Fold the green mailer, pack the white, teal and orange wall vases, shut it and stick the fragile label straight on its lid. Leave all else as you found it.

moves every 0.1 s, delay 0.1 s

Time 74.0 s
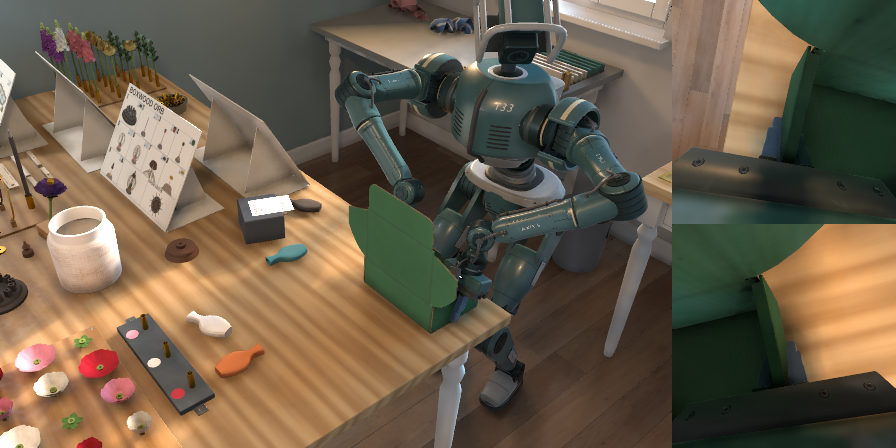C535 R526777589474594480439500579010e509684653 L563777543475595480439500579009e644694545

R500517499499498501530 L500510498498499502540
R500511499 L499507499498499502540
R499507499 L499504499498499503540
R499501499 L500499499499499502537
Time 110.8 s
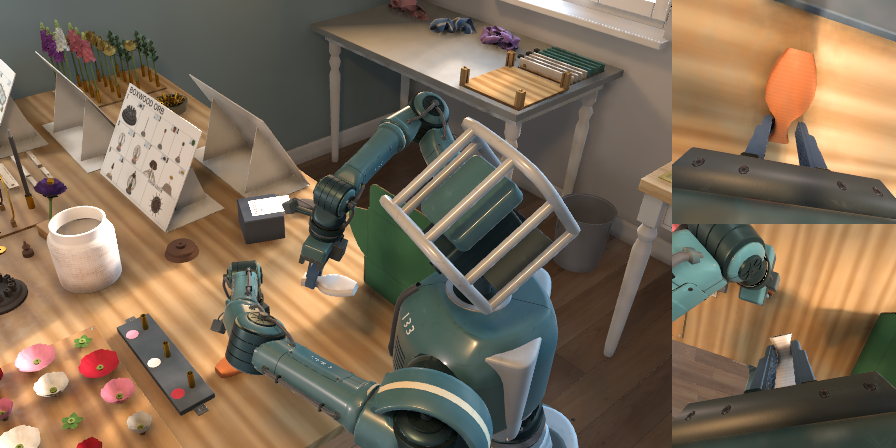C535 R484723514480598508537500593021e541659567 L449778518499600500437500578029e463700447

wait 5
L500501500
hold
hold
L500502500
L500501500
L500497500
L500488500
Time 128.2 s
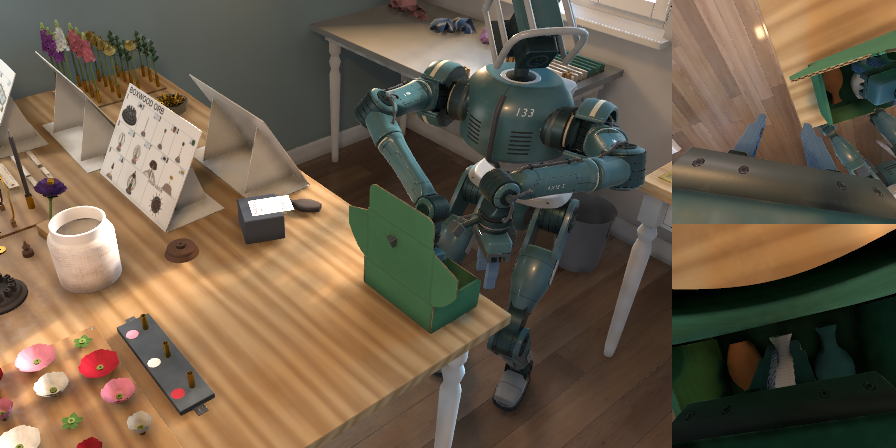C535 R539773562479597484439500580021e521687632 L572730521500600501495499600050e641680551

R500508500 L485512483
R500507500 L495504495499501500500
hold
hold
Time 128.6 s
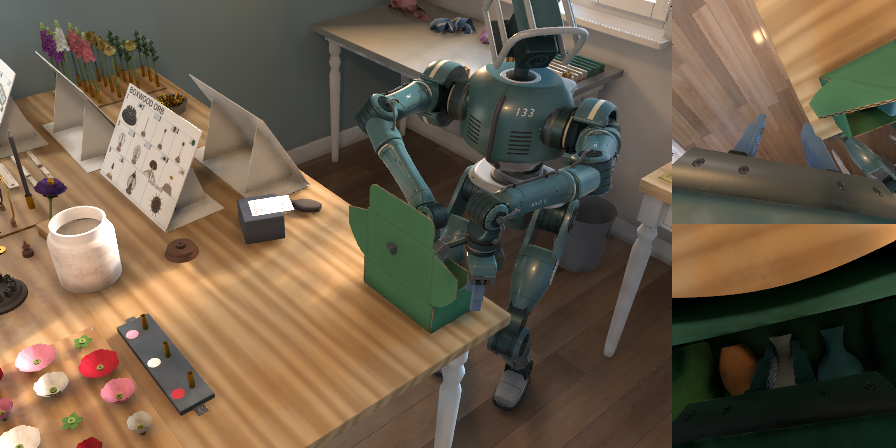C535 R539777562479596484439500580021e522689631 L566734512500600501504499600050e628685554

hold
hold
R500501500501500500529
hold
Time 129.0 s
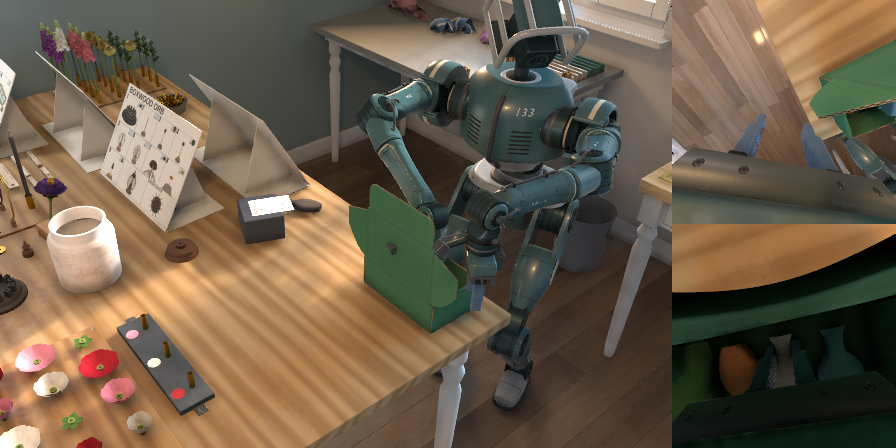C535 R539777562479596484439500580025e522689631 L566735512500600500504500600050e628685554

hold
hold
hold
hold
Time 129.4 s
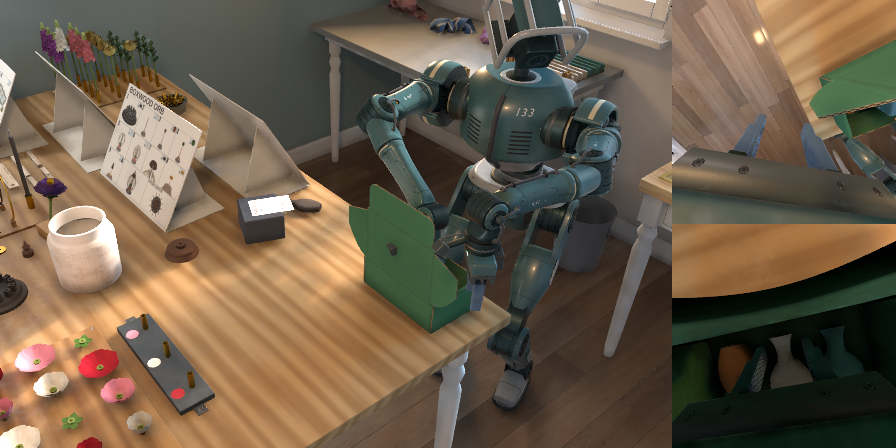C535 R539778562479597485439499580050e522689631 L566735512500600500504500600050e628685554

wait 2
R500498500
R500488500
R500475501
R500461501
R500452503
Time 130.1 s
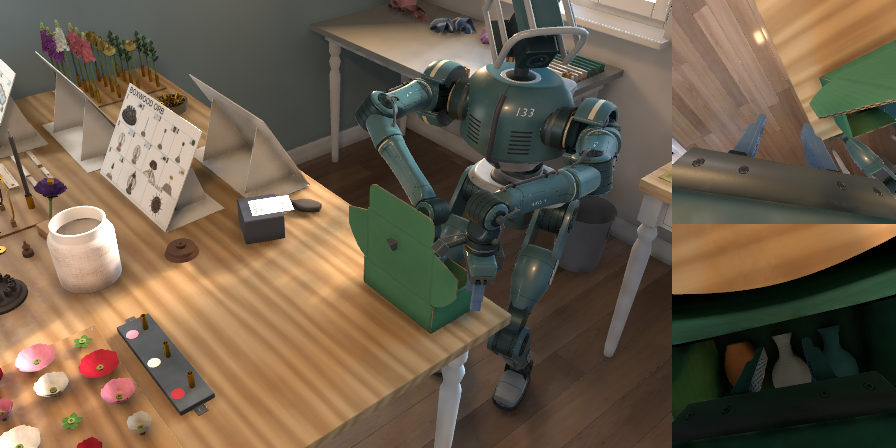C535 R539772563479597485439500579050e521686632 L566735512500600500504500600050e628685554

R501452514e493467518
R500459527500499500500e488467525
R494467538501496499500e481472533
R487475542503493498500
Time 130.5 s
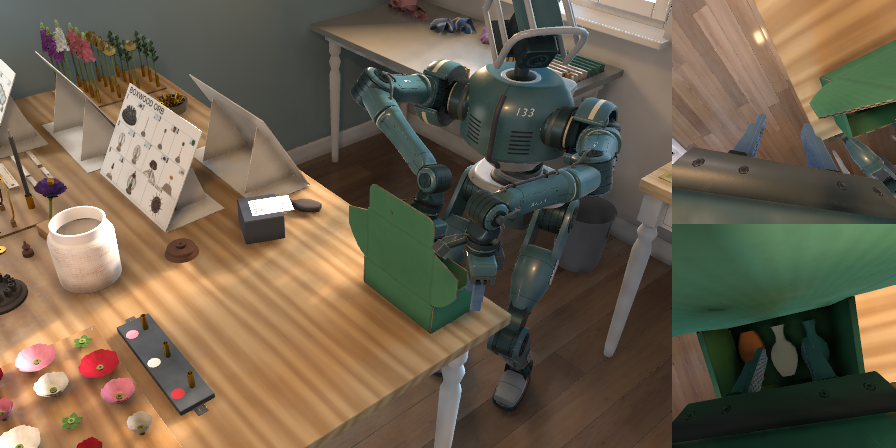C535 R539751571479596484438500579050e516670643 L566735512500600500504500600050e628685554

R477478539504488497500
R469479533506485497500
R465480531507483497500
R465480530506482496500
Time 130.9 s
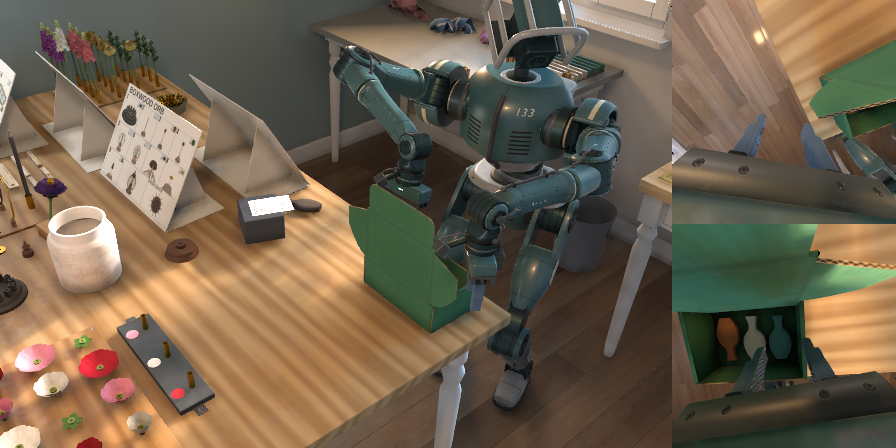C535 R530742585485598486427499568050e507668657 L566735512500600500504500600050e628685554

R464480530506482496500e483502539
R464481529506483497500
R464485525506483497500
R463491518506483497500
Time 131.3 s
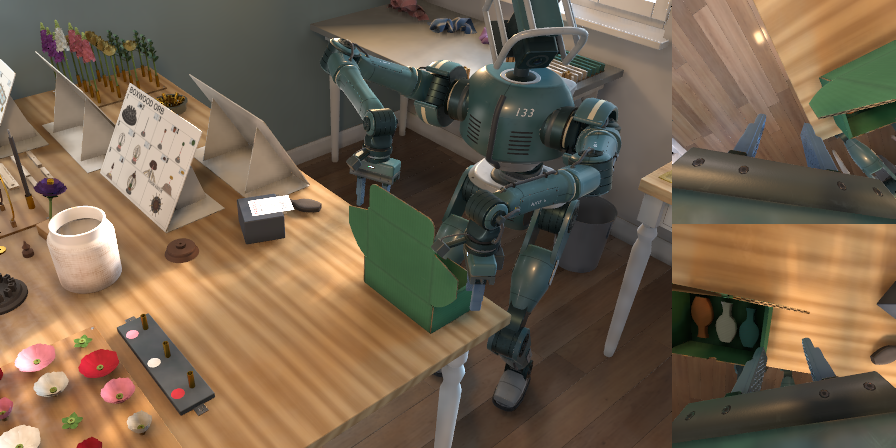C535 R515733598494599492411498546050e499669674 L566735513500600500504500600050e628685554

R462505502506484497500
R465516490505487498500
R478515489503493499500
R491506495501497500500
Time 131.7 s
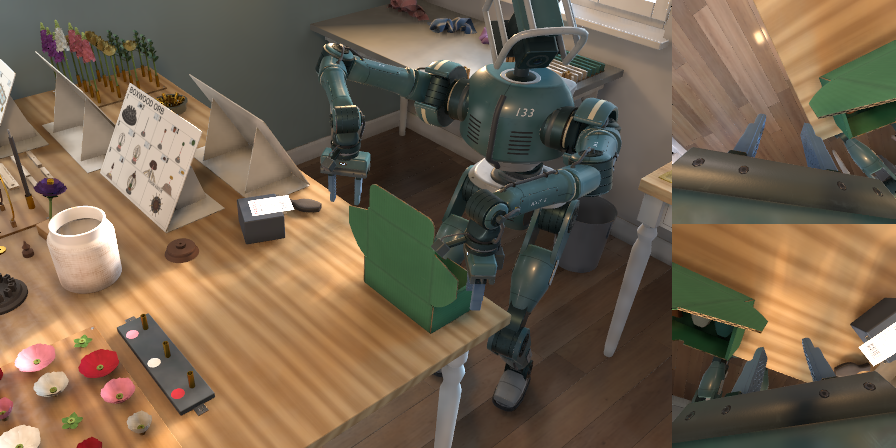C535 R500734601500600499403500524050e496675676 L566735512500600500504500600050e628685554

hold
R500500499 L500500500
R500501499
hold
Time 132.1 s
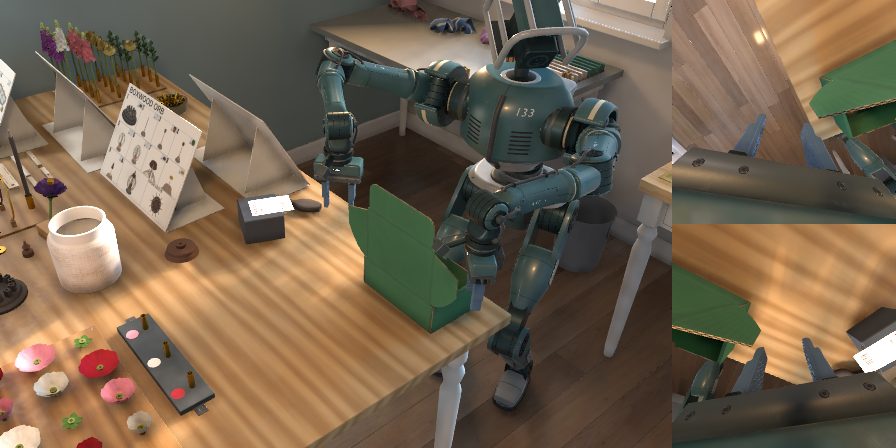C535 R497736600500600500402500522050e496676674 L566735512500600500504500600050e628685554

hold
R501500498 L498500502
R509501489e505495489 L490501514
R517501479 L482501527
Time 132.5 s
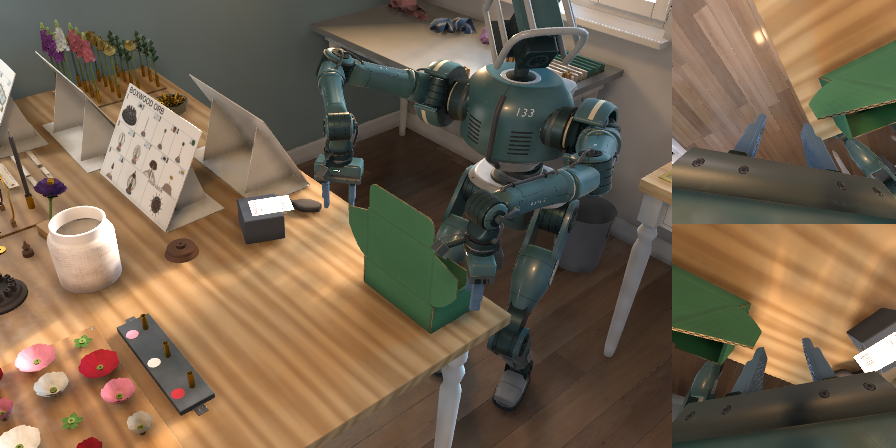C535 R498736599500600500402500522050e496676674 L565735513500600500503500600050e628685554

R521501474 L479501532
R520501476 L480501530
R513501485 L487500519
L495500507
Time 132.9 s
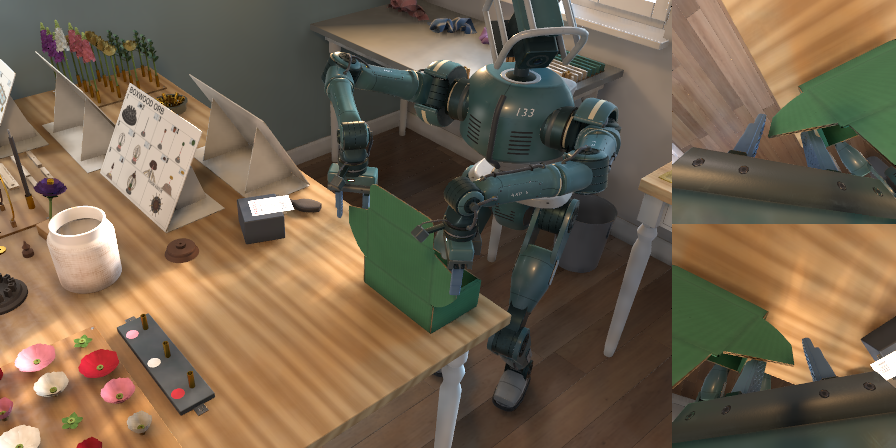C535 R506736589500600500402500522050e500675664 L557735526500600500504500600050e626684555

L499500501
L500500500
R500500500500500500460 L501500500500500500460
R504500503500500500460 L504500502500500500460e507495499
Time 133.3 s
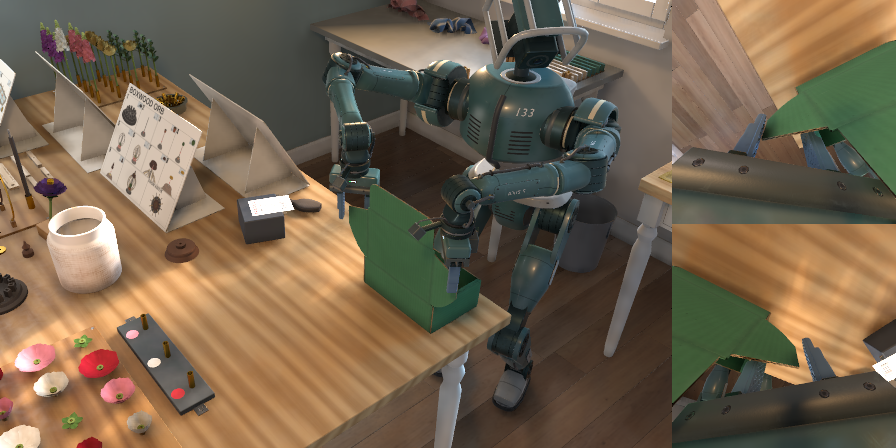C535 R507736588500600500402500522050e501675662 L556735527500600500504500600050e626684555

R508500506500500500460 L507500506500500500460
R513499507500500500463 L510499512500500500460
R517499506 L511500516
R521500504 L509500520
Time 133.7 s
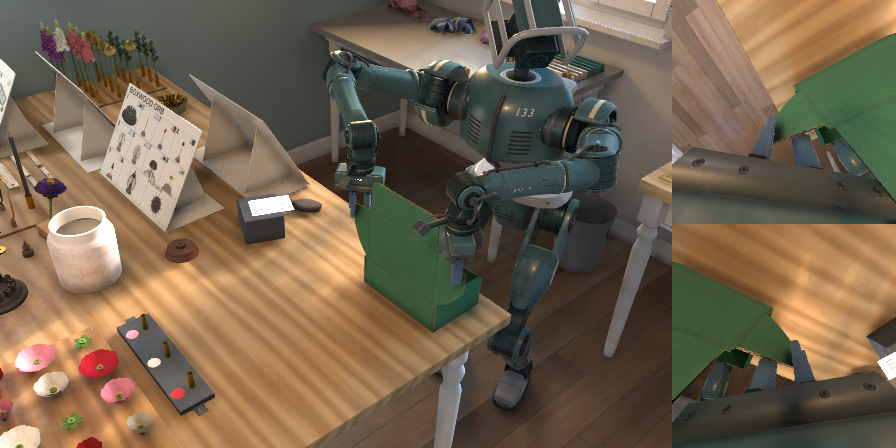C535 R511736590500600500402500522017e500674664 L559735530500600499504501600019e630682554

R522500501500502500500 L506500522500499500500
R518501500499508501500 L504501517499492501500
R513502500498515502500 L504501511499485503500
R512502498498517501500e505491497 L501501511499482503500e508494500
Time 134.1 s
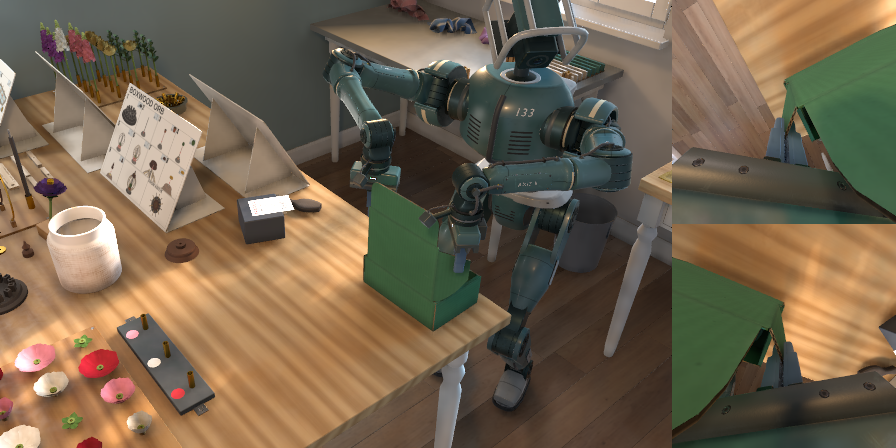C535 R519736591498600499404499529002e501672663 L562735538498600498496501600002e637681552

R511501497498518501500 L499501511499482502500e503493501
R511501496499518500500 L497501511500482502500e500495501
R511501495499517499500 L496501511501482501500
R511501494499517500500 L496501511501483502500
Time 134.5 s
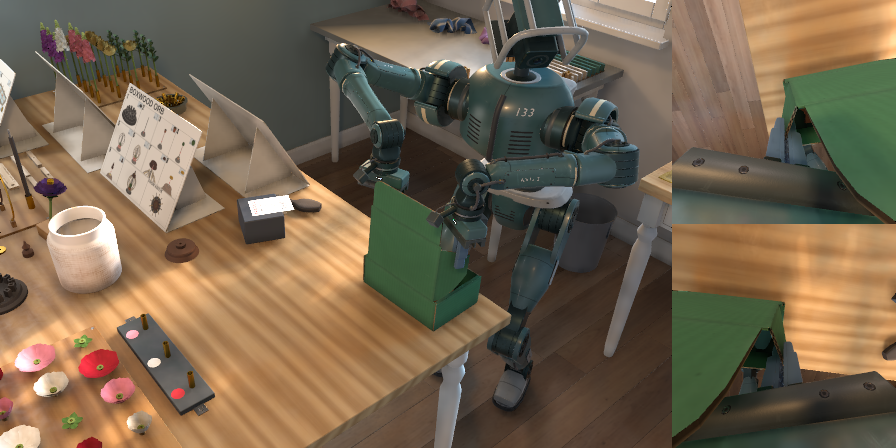C535 R523737590495600497416498554002e503669662 L562736542496600496468502595002e640679552

R510502494498517500500 L495502511500484503500
R510502493497517500500 L495502512500483503500
R510503493497516501500 L494502512500483504500
R510503493497516501500 L494502512500484504500
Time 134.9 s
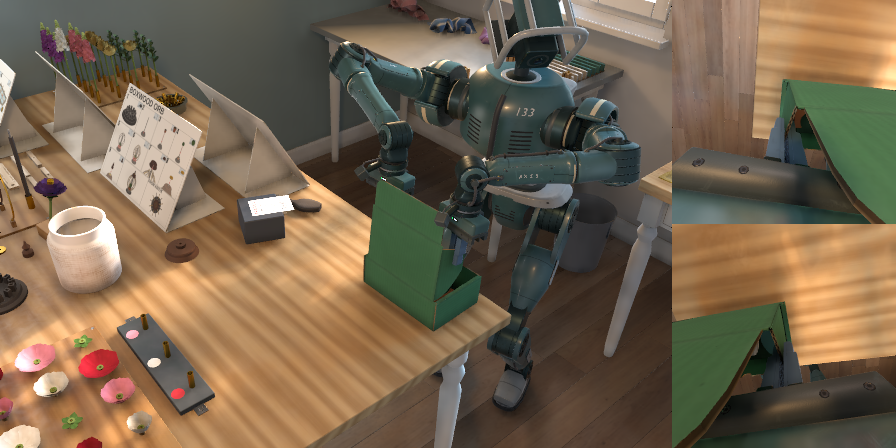C535 R526737588493600495434499575002e505667660 L561736545493600494443501582002e640678552

R511503493496516501500 L494503512500485505500e501494502
R511505494495513503500 L496504513499488506500e505494501
R512507497494509505500 L498507513497491508500
R513511500492504509500 L501510513494496511500
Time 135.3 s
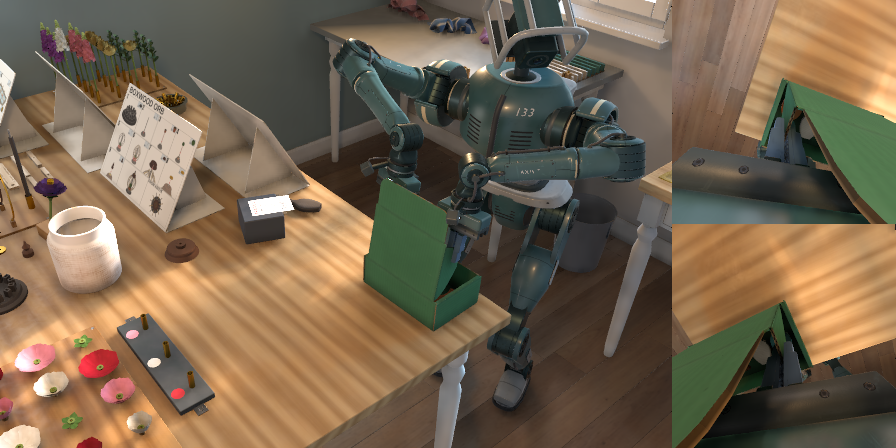C535 R529738587486598490454503589002e508664658 L561738549487598489425498567002e642676552

R513514503490501512500 L504513513491499513500
R512516504491498513500e517486491 L505515512490502513500
R511517504492497514500e520487486 L505516511490504512500
R511518504493496514500 L505517510491505512500
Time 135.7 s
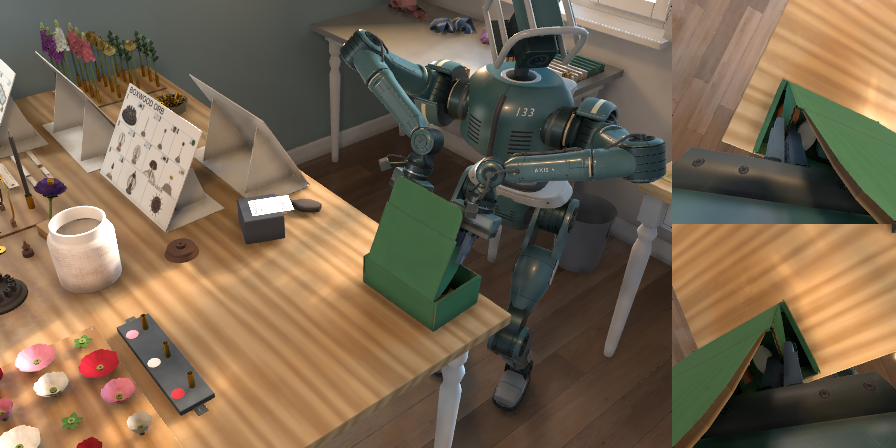C535 R533743589467591474457510590002e513658658 L564742552468590472423493564002e652675551

R510518504494496514500 L504517509491505511500
R508520504495496515500 L504518509490506510500e509512496
R506520504495495515500 L504519508489507509500e506516496
R505521503496495515500 L503520507489507509500e505521495
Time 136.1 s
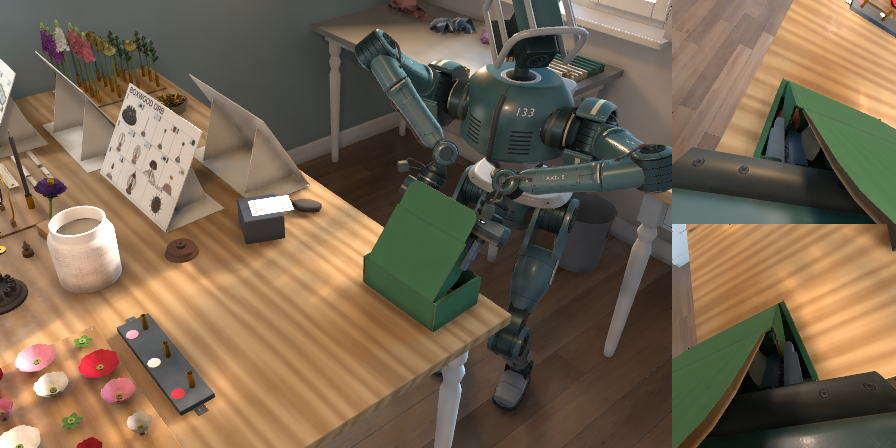C535 R535749591449576460451512586002e521656650 L567748553450576458428491568002e659680549

R505520502497496514500 L502519507490507508500e504523495
R504514500500497508500 L501513507495505504500e502514497
R504508499
hold
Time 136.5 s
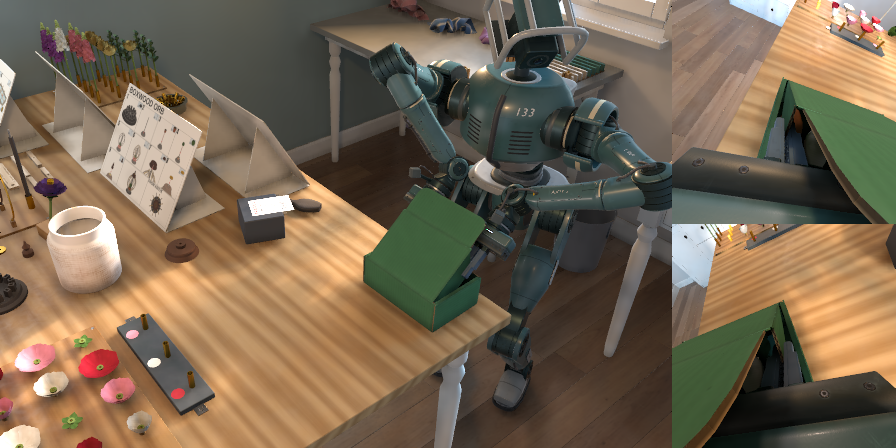C535 R536754593438562452445511583002e530660639 L568753554440562450431492572002e662689547

R503505498 L498504506502504497500
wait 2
L498504506502503498540
L498504506502503498540
L498503505502503497540
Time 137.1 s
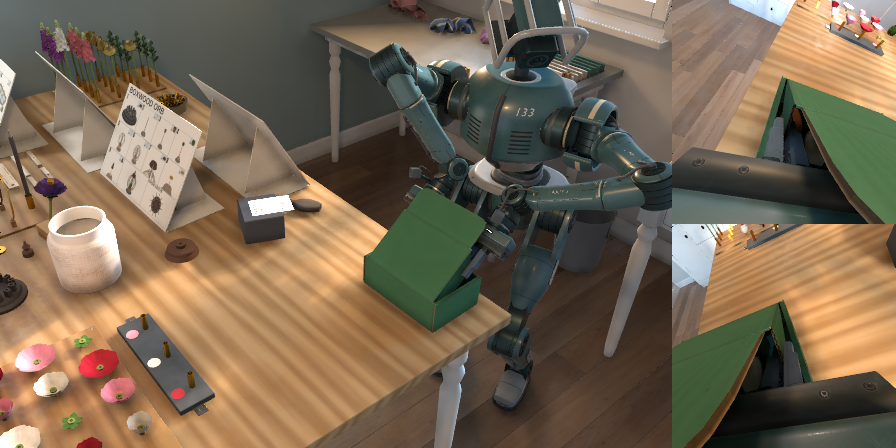C535 R537754593439563452445510583002e530660639 L568754555439563451432491573009e662689547

L499501500501502498540
R500504499502500499500 L499500500500501499540
L500500499500501500540
L500501500500500500540
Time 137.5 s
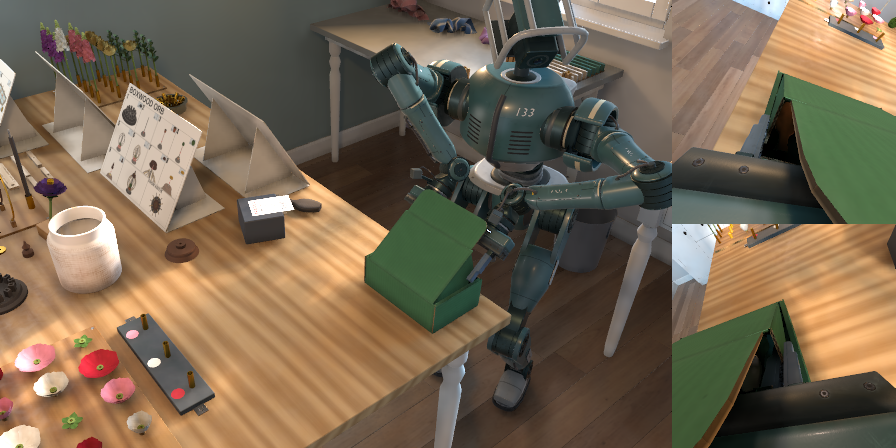C535 R537754592439563452445509583002e530660638 L568754555440564453433492574045e661689547

L500501499500500500539
hold
hold
hold
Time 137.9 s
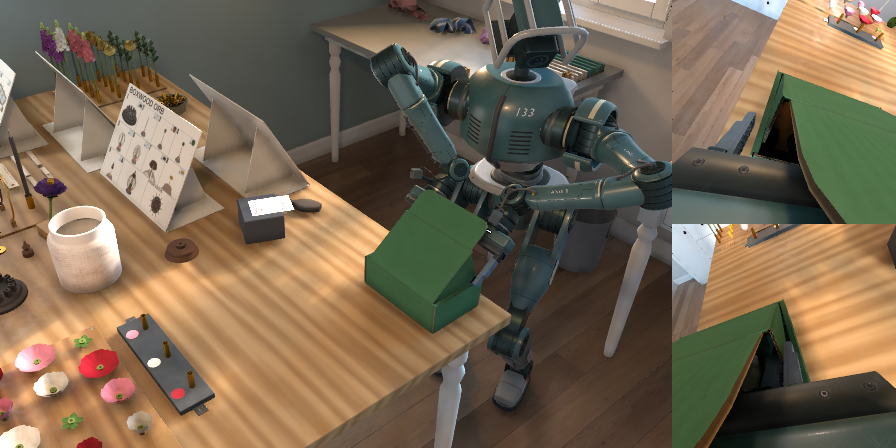C535 R537755592439563452444509583002e530660638 L568754555439564453434492574081e661689547

hold
L502501502501500499500
L513501510504498493500
L525500519507497487500
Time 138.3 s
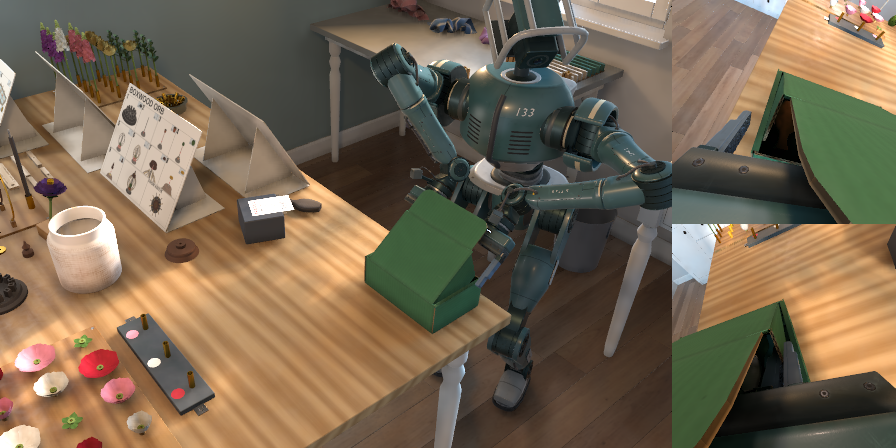C535 R537755592439563452444509583002e530660638 L569754556441566453433492574088e661689547

L530497525509497484500e501476505
L527492528509496485500e496474506
L513478531507497490500e489473508
L499464532505498496500e487471509
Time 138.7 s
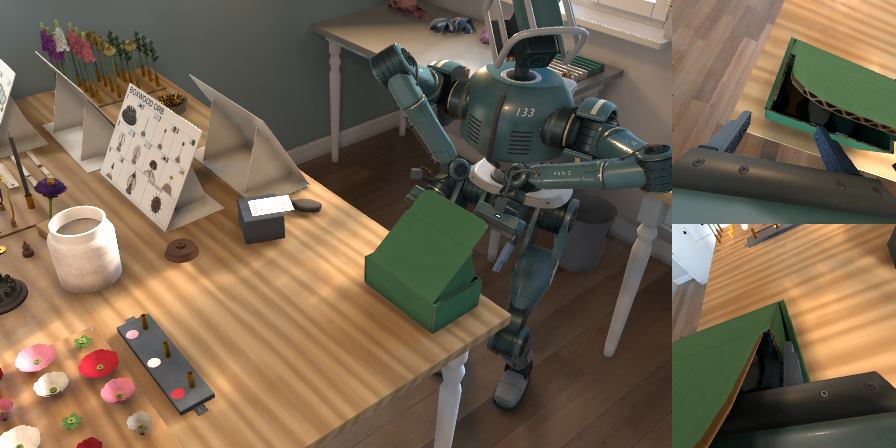C535 R537755592439563452444509583002e530660638 L580751567458581460428498570088e661680549

L493457531505498500500e489470511
L495455527505497501500
L504452518507497502500
L512453508510496502500
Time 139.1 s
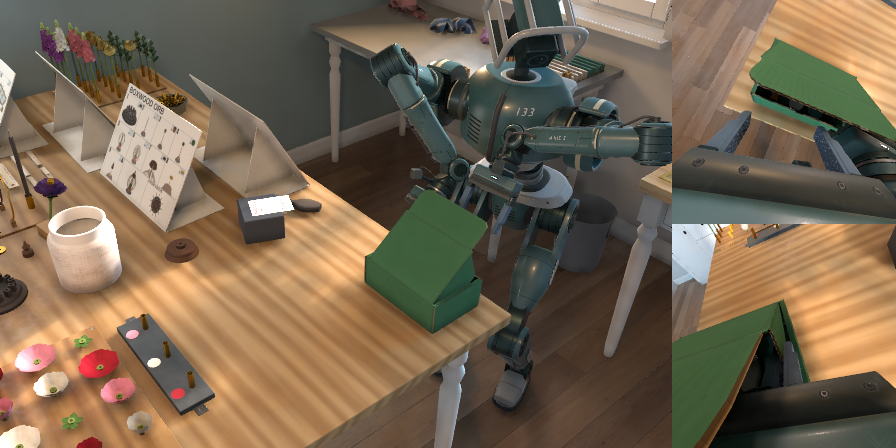C535 R537755592439563452444509583002e530660638 L579730581459585466426491566088e660666555

L507461503512494503500
L495475502514493504500
L479496502516493505500
L467512501517492505500e481509494
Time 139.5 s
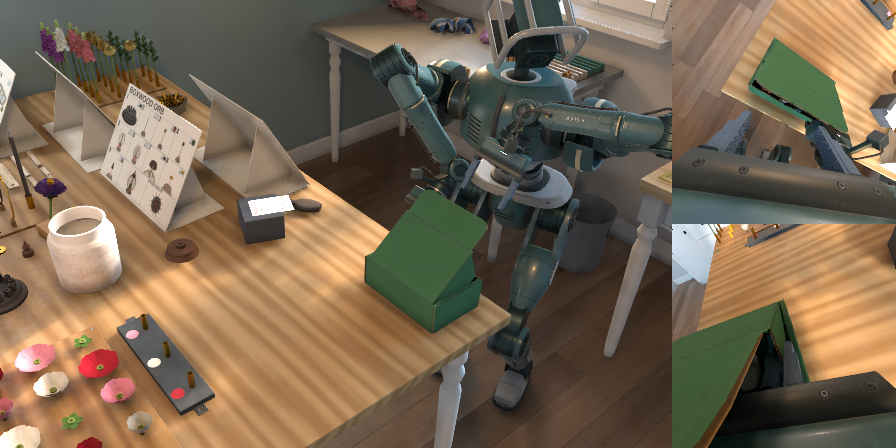C535 R537755592439563452444509583002e530660638 L578719582457588480421474555088e666666555

L461519502517492505500
L463517502515493505500
L477511501509495504500
hold
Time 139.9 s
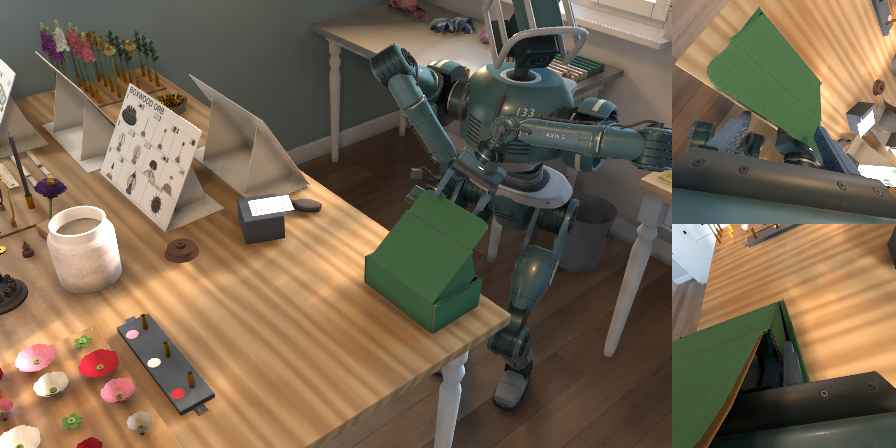C535 R537755592439563452444509583002e530660638 L564725583453588493418460541088e658670553

hold
L500500499500500500500
hold
R500503500502501499540
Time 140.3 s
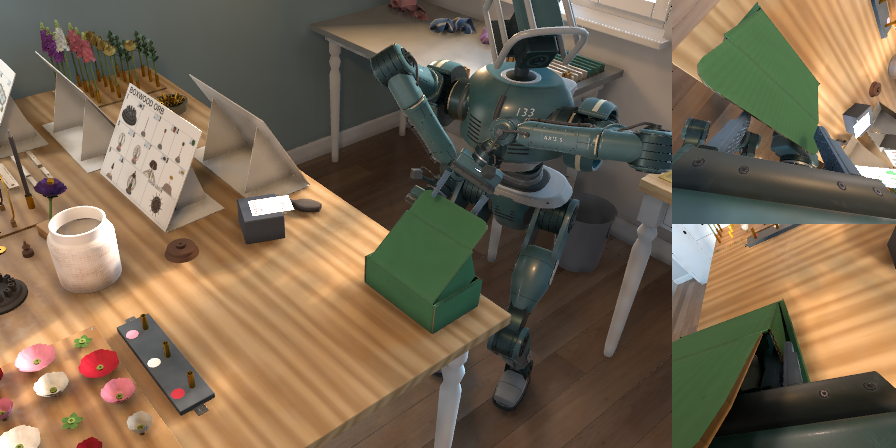C535 R537755592439563452444509583002e530660638 L564725583453588494418459540088e656671552

R500503500502501499540
R500502499501500499540
R500501499501500499540
R500501500501500500540
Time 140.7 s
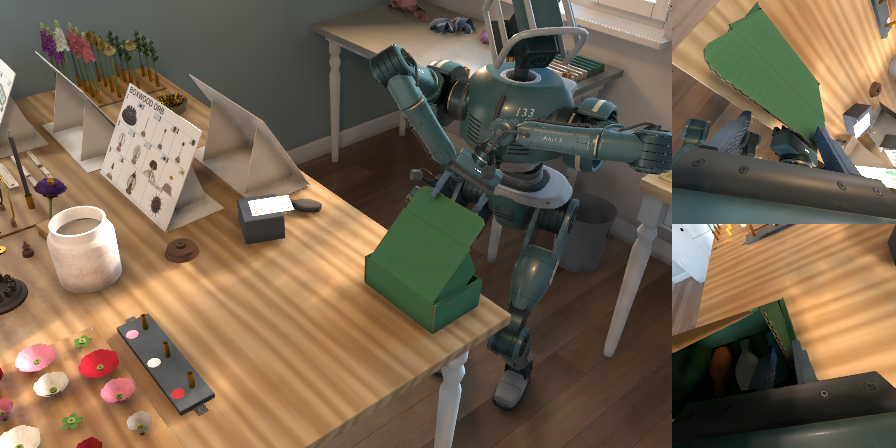C535 R537755592439564453445508583028e530660638 L564726583453588494418459540088e656671552

R500500500500500500540
R500500500500500500540
R500500500500500500540
R500500500500500500540
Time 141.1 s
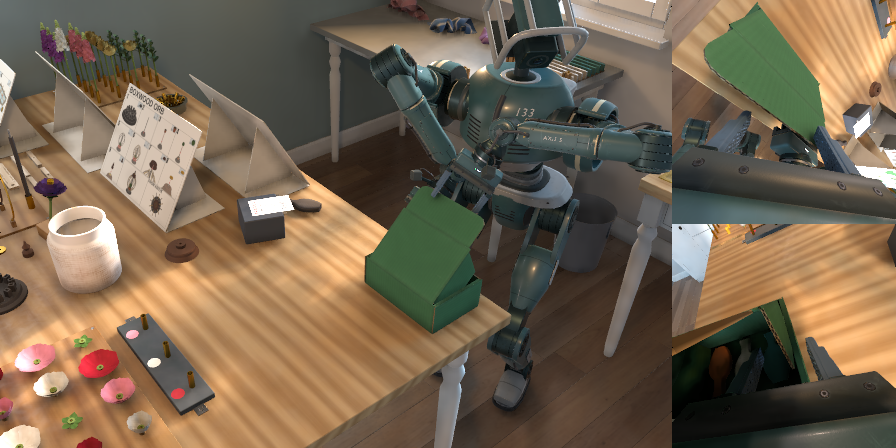C535 R537755592439564454445508583064e530660638 L564725583453588494418459540088e656671552

hold
hold
hold
hold
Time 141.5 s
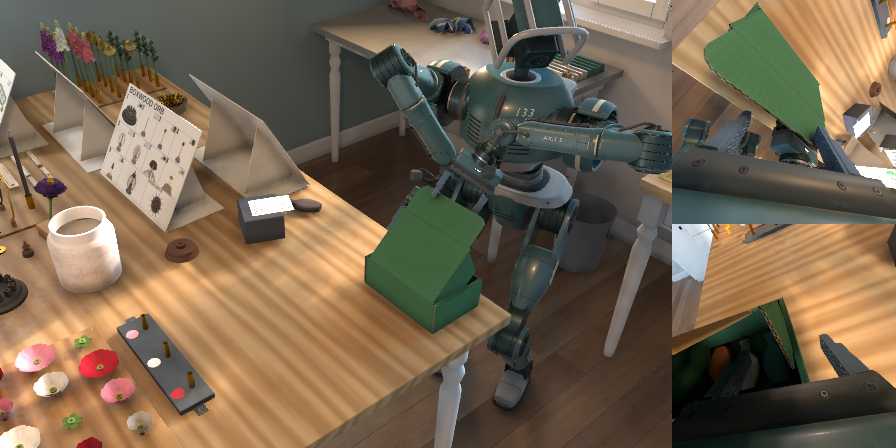C535 R537755592439564454445508583099e530660638 L564725583453588494418459540088e656671552

hold
R502500502501500499500
R512500510505501495500
R522500519510501490500
R525500524513501488500
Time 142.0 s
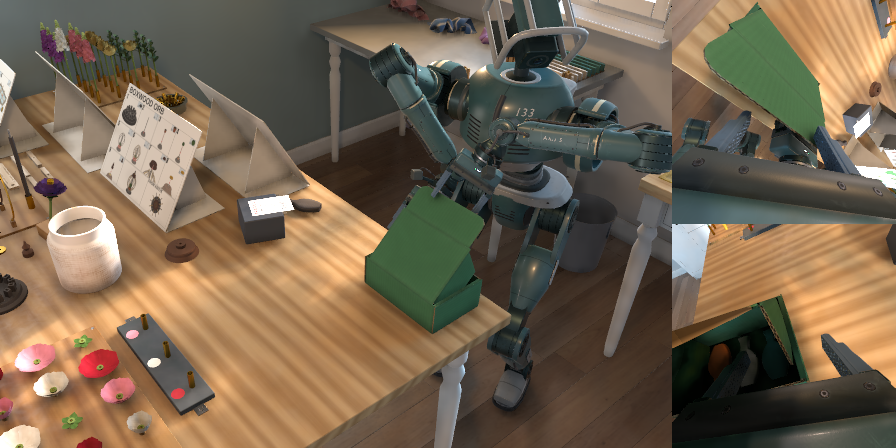C535 R539755594441568456445507584099e530660639 L564726583453588494418459540088e656671552

R522499525514501488500
R508493527515498490500
R492488530515495491500
R480484531513492491500
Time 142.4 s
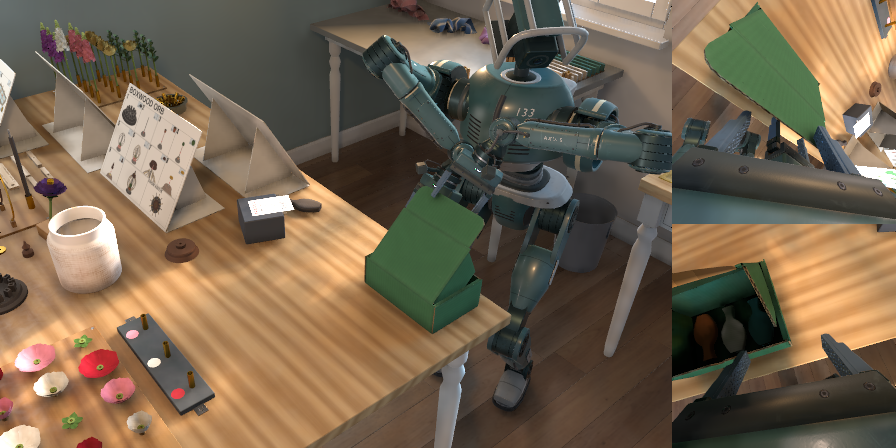C535 R547754605454584472446499584099e524657646 L564726583452588494418458540088e656671552

R472481530511490491500e464492563
R466480525508488493500e466498570
R462478519504486493500e466511577
R464474509502489491500e467528570
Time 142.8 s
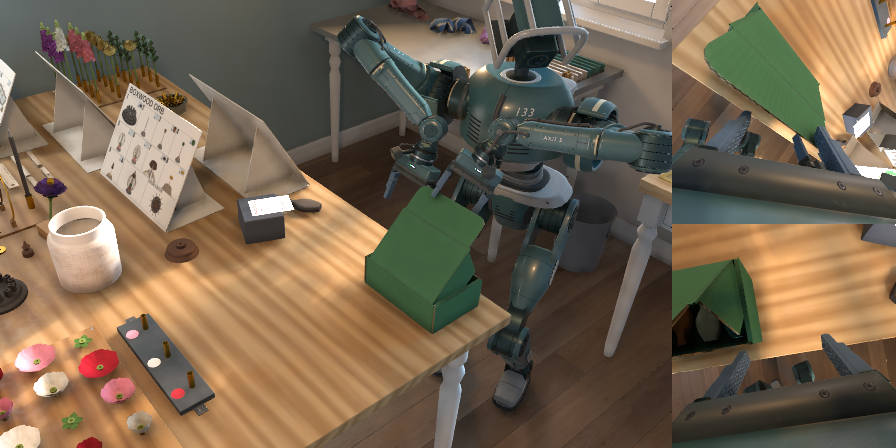C535 R534745618470593480432494573099e506656681 L564726583452588494418458540088e657671552

R470468498502494489500e472535551
R477465484502500487500
R483467472502504487500
R483477461502504491500
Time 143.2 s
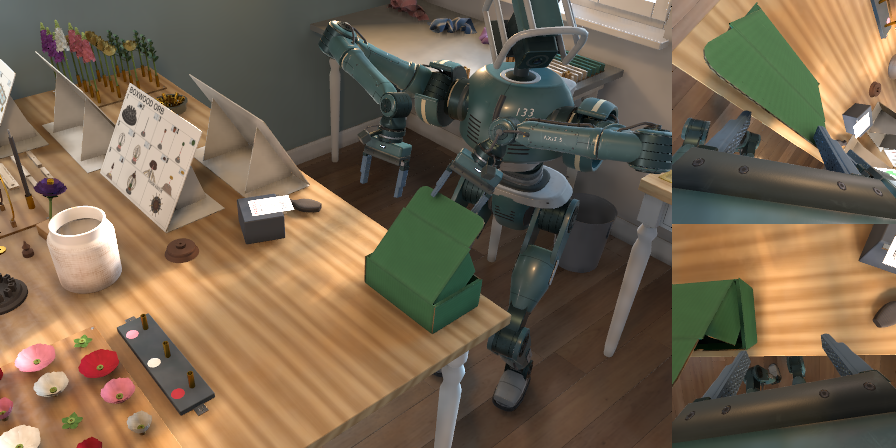C535 R523733617487597480427504568099e498665694 L564725583453588494418459540088e657671552

R480489455501502496500
R478496451500501498500e506498461
R478498451500501499500
R479498452
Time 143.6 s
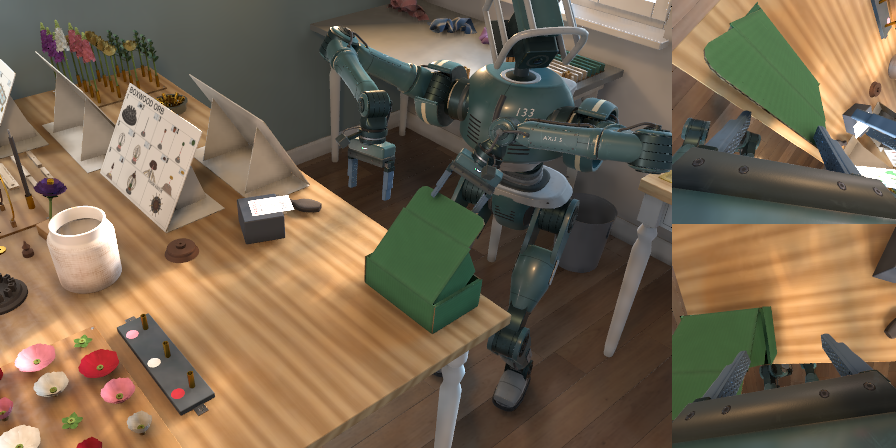C535 R515727599496598482430510571099e500664681 L564726583453588494418459540088e656671552

R478498451499501499500
R478498452
R479499452499501499500
R483504453500501499500
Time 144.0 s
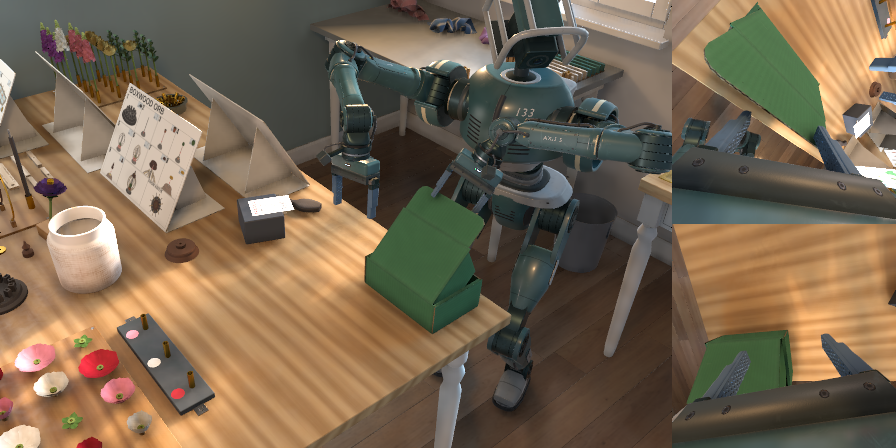C535 R505726578498598482431511572099e504668663 L564725583453588494418459540088e656671552

R490511456500501499500
R506525468500502498500e517519468
R522537481500502497500e509516481 L501502501
R529543487500502496500e505516488 L509513505501502499500
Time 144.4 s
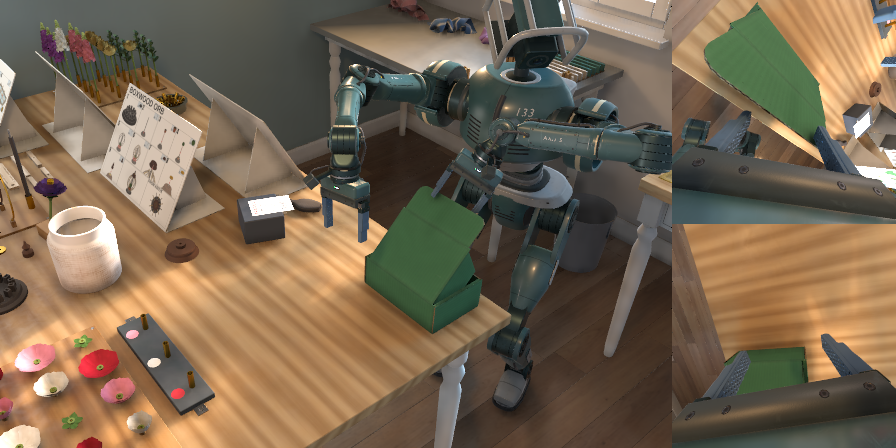C535 R503733560502599483433514573099e512678643 L564726583452588494418459540088e656671552

R530544488500503495500 L517525509502503498500
R530544488500503495500 L519532512503503496500
R530543488500502496500 L517534512504502495500
R530542488500502496500 L514535511504502495500e498512496
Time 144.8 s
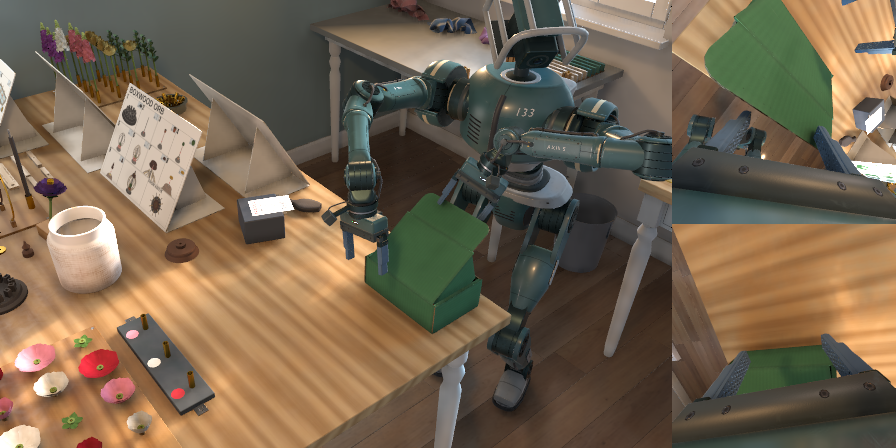C535 R514749555508598483437518575099e514685639 L569734586455589497418460541088e659675551

R529540490500502495500 L512536509504502494500
R523526498 L510537507504502494500
R516511506 L507538506505502494500
R510502508500500500500 L505537504504502495500
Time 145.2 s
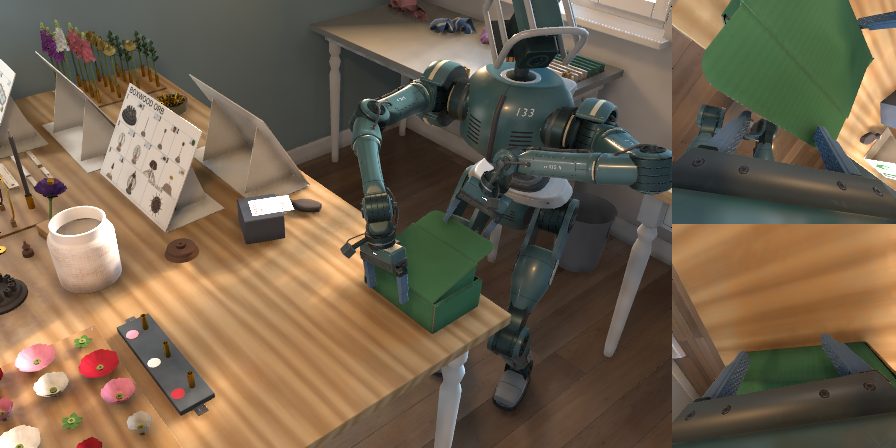C535 R526765552513598484440521577099e517694634 L574750590462592504416464541088e657682549

R507501507 L502536503502501497500e490516497
L497526503
R501499501 L492514503500501500500
L491512499498506500500
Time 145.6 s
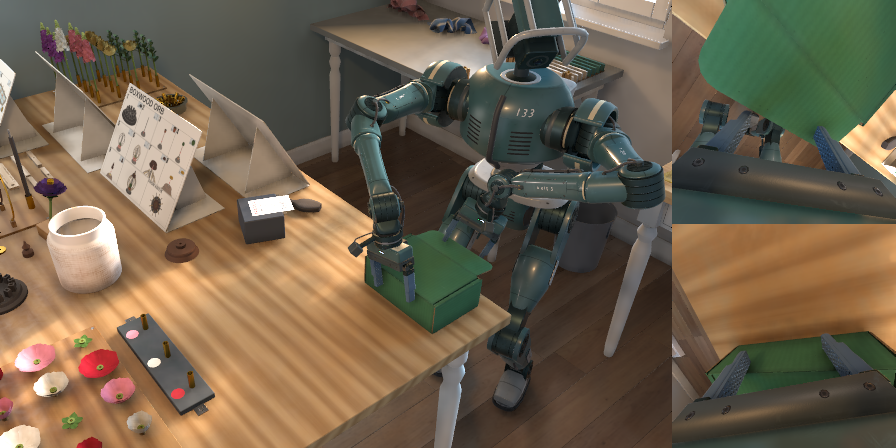C535 R529766554513598483440521577099e516692635 L575764592466594508415466541088e653689547

L493513494496511500500
L494509492495514501500
L496503493494516502500
L500492496493514506500
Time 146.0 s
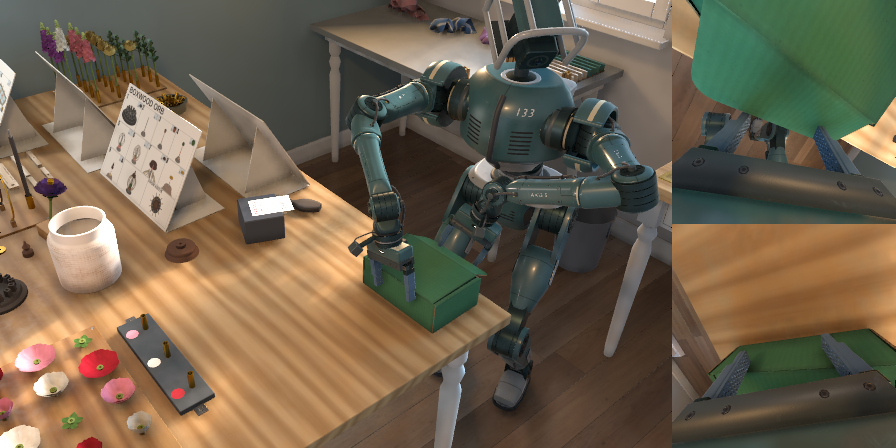C535 R529766554513598483439521577099e516692635 L572768590466594509423467554088e651691547

L501479499492511510500
L497469497494508512500e521485501
L491467492497505510500
L484471486500505505500
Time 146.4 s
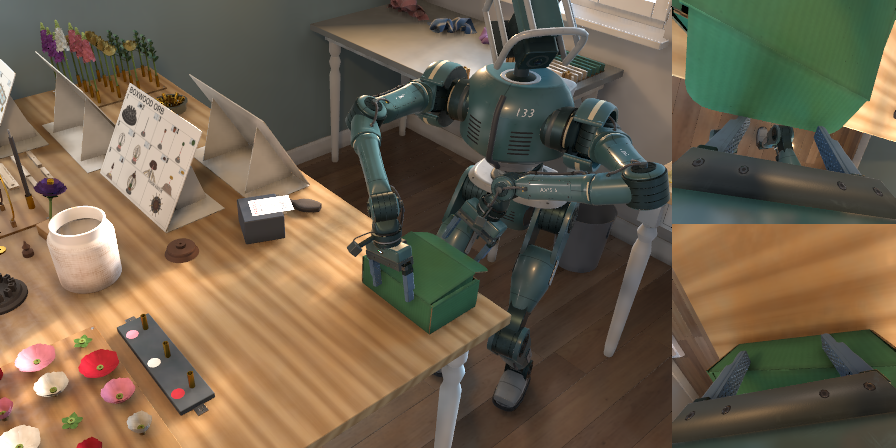C535 R528766554512598483439521577099e516692635 L573761590457590507436464568088e657688547

L479478482503506499500
L475486479506507494500
L474493480508506491500
L481496486510501490500
